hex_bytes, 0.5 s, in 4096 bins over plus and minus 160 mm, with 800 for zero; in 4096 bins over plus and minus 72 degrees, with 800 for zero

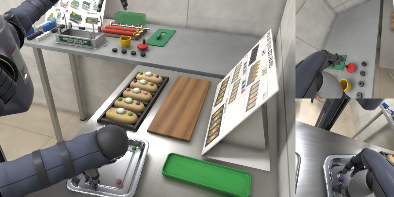R -157 585 482, 0 100 -1, -64 1 77, 12, tips 15 28 125, 15 66 125, 6 44 74, -10 40 66, -22 39 59. L -160 350 1229, 0 100 0, -96 0 -30, 96, tips 15 12 123, 21 -106 124, 4 -106 125, -13 -107 122, -28 -104 102. Camera 605, 0 56 83, 100 1 0

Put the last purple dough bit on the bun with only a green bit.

800800800800800800FFF8008868008067A9803800800800800800800800800800800800800800800800000800800800800800800800800800800800800800800800
